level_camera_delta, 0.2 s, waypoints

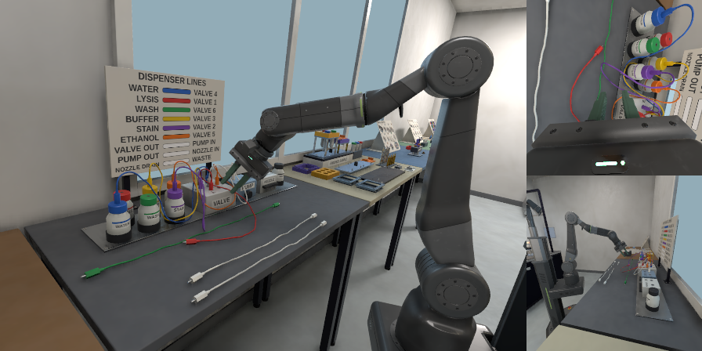R -70 257 761, -57 82 10, -76 -56 33, 28. Base. Camera 410, 3 28 96, 100 -9 0

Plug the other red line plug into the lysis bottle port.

R480523474479527500500 B500500500
